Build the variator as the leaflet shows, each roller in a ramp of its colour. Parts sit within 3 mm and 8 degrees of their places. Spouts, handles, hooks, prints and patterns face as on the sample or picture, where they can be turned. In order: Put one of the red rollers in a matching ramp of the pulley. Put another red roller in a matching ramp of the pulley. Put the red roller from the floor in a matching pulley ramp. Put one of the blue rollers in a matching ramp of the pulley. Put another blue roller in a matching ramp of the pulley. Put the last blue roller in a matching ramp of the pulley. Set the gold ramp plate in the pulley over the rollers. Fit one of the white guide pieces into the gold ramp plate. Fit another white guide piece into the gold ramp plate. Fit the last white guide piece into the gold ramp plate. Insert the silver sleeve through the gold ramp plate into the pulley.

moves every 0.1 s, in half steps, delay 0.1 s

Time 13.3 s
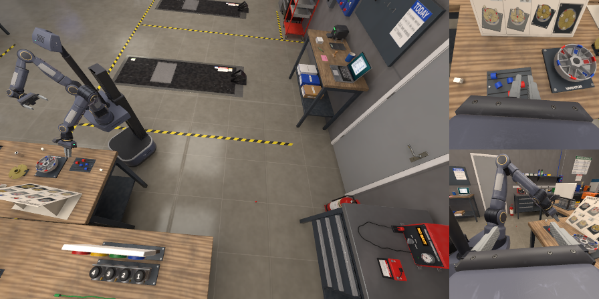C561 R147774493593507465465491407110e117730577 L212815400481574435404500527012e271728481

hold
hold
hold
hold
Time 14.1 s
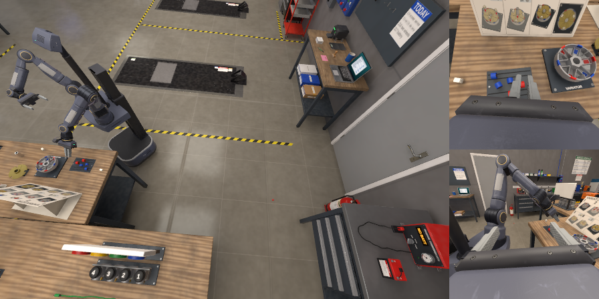C561 R147774493593507465465491407110e117730577 L212815400481574435404500527012e271728481

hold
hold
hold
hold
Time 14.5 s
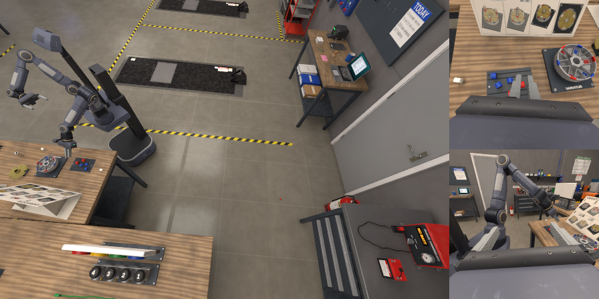C561 R147774493593507465465491407110e117730577 L212815400481574435404500527012e271728481

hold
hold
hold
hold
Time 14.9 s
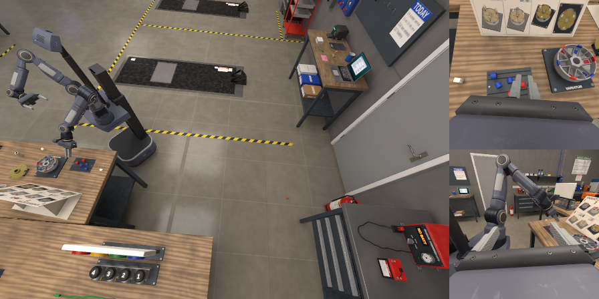C561 R147774493593507465465491407110e117730577 L212815400481574435404500527012e271728481

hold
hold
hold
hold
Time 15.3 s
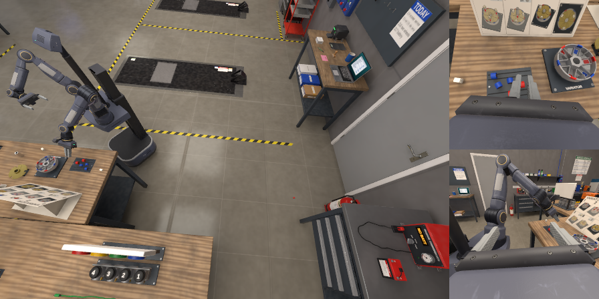C561 R147774493593507465465491407110e117730577 L212815400481574435404500527012e271728481

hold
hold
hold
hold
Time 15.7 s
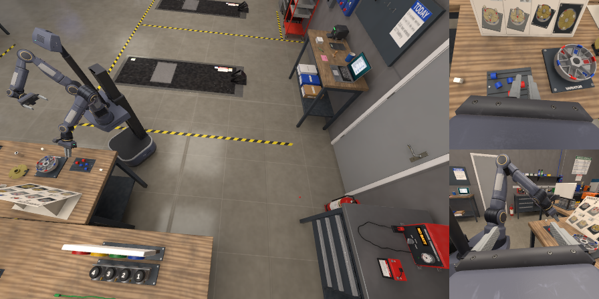C561 R147774493593507465465491407110e117730577 L212815400481574435404500527012e271728481

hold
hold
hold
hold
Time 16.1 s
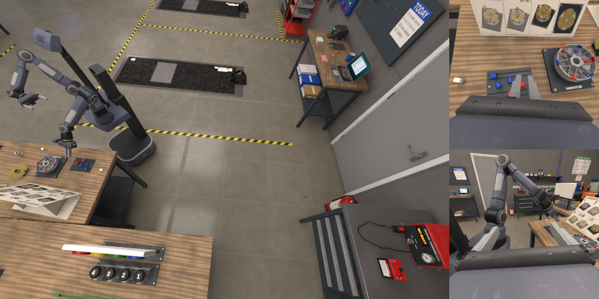C561 R147774493593507465465491407110e117730577 L212815400481574435404500527012e271728481

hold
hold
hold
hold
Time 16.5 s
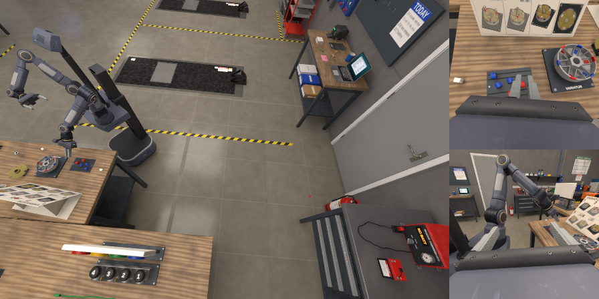C561 R147774493593507465465491407110e117730577 L212815400481574435404500527012e271728481

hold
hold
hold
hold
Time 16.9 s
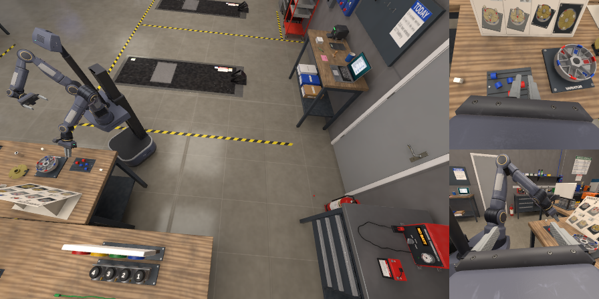C561 R147774493593507465465491407110e117730577 L212815400481574435404500527012e271728481

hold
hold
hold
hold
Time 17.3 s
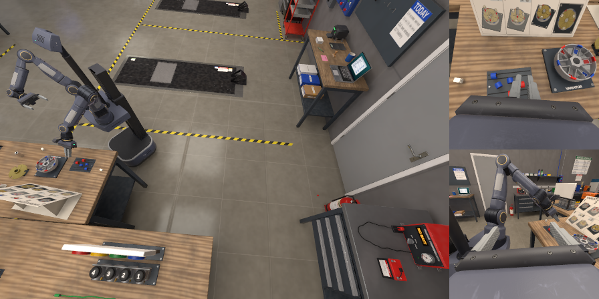C561 R147774493593507465465491407110e117730577 L212815400481574435404500527012e271728481

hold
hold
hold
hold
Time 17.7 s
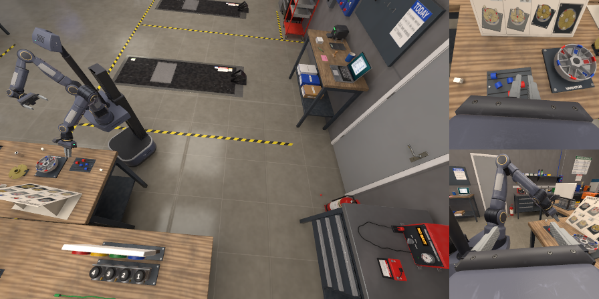C561 R147774493593507465465491407110e117730577 L212815400481574435404500527012e271728481

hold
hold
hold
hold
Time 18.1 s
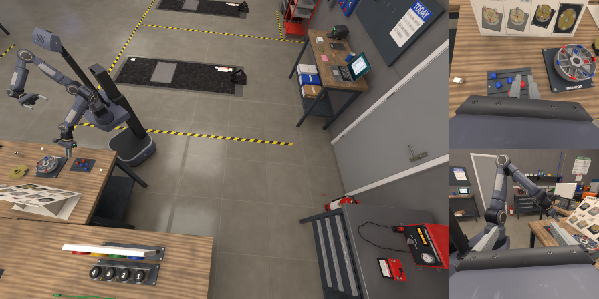C561 R147774493593507465465491407110e117730577 L212815400481574435404500527012e271728481

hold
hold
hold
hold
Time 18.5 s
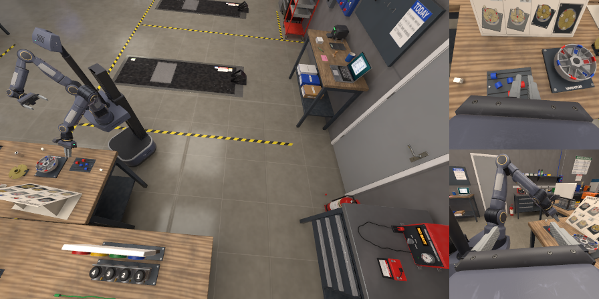C561 R147774493593507465465491407110e117730577 L212815400481574435404500527012e271728481

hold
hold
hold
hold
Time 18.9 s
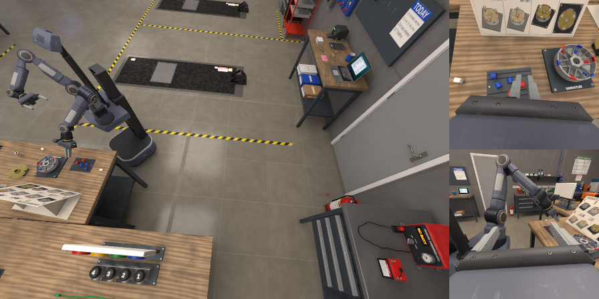C561 R147774493593507465465491407110e117730577 L212815400481574435404500527012e271728481

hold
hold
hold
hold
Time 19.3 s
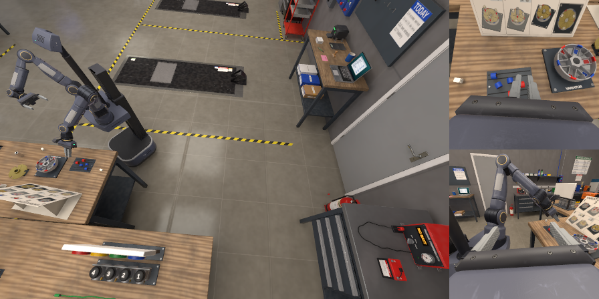C561 R147774493593507465465491407110e117730577 L212815400481574435404500527012e271728481

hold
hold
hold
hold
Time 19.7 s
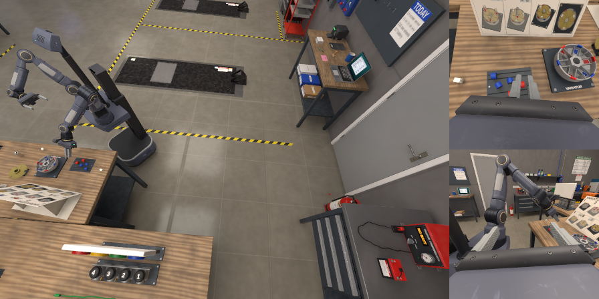C561 R147774493593507465465491407110e117730577 L212815400481574435404500527012e271728481

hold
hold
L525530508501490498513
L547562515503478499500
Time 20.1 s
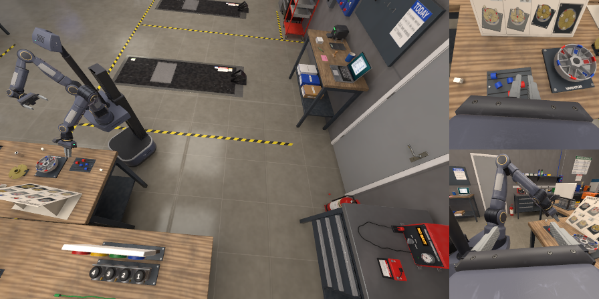C561 R147774493593507465465491407110e117730577 L212815400482574435404500527012e272728480

L551582517503474499500e541546441
L541578513503476499500e544560428
L523550509500484500500
hold
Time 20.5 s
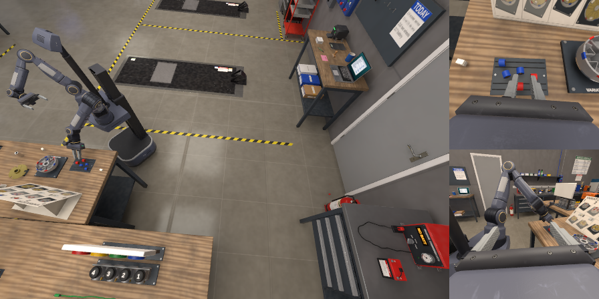C561 R148774493593507464465491407110e117730577 L222832403493576435400500510025e279738469

hold
hold
hold
hold
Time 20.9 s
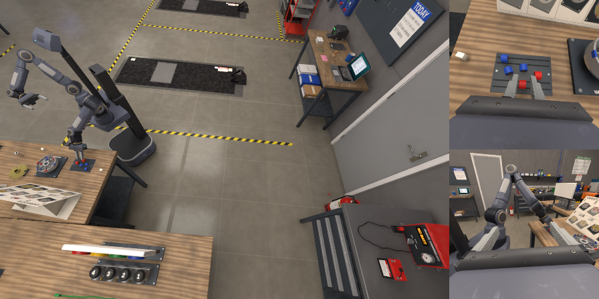C561 R147774493593507465465491407110e117730577 L222832403494575434400500509025e279738468

L502514501500496500500
L504530500500494500500
L502534501
L502526501
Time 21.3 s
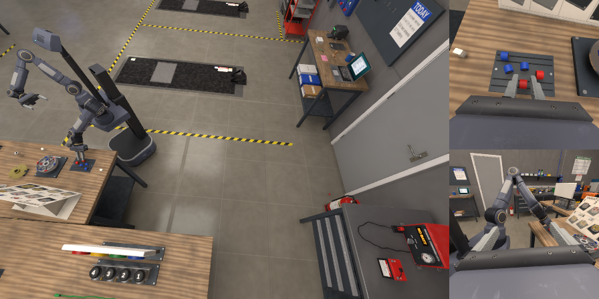C561 R147774493593507465465491407110e117730577 L222837403496575434400500506025e281742465

L501514503
hold
hold
L501498503500500500487
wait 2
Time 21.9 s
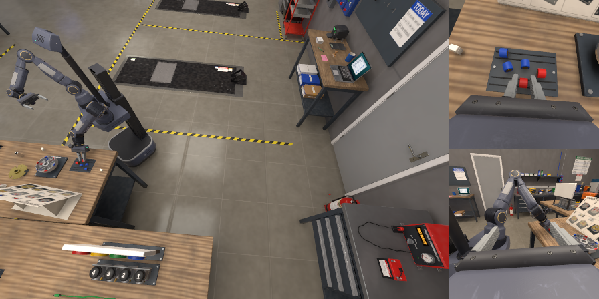C561 R147774493593507465465491407110e117730577 L222839403496575435400500506025e282745461

hold
hold
hold
L501496503
L502482501
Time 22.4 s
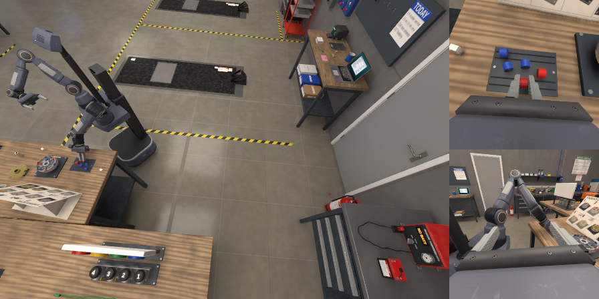C561 R147774493593507465465491407110e117730577 L222839403496575435400500506017e282745461

L497464501
L484436500500508500500
L468416499498518499500e465434573
L445416497497524501500e469452556
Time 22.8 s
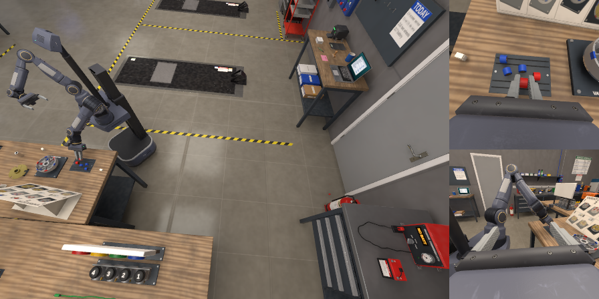C561 R148774493593507465465491407110e117730577 L219827402492575435401500512017e276734472

L424428494497526501500
L408444489497526501500
L401458489499524502500
L397474489498524503500
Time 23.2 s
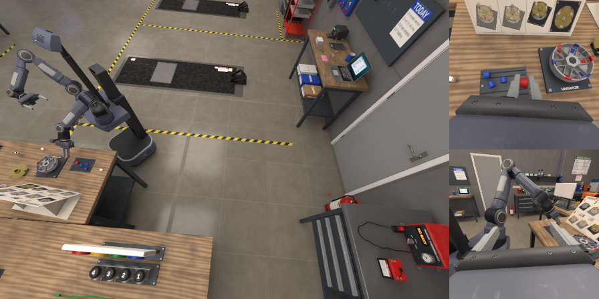C561 R147774493593507465465491407110e117730577 L204816400482574436404501528017e274732473

L396488491496526502500
L394502490497526501500e475558410
L396516491497524501500e465562411
L409538492496524502500e462564421
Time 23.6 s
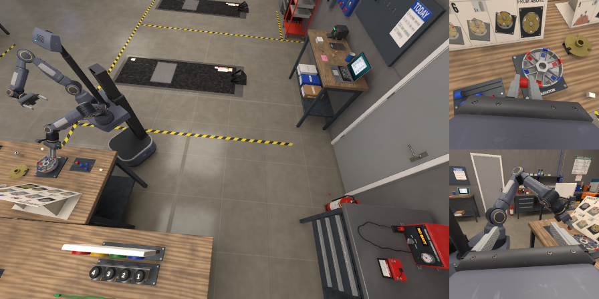C561 R147774493593507464465491407110e117730577 L179816397469573440411500546017e268746452

L426552495496524502500
L457538497499514502500
L486514501
hold
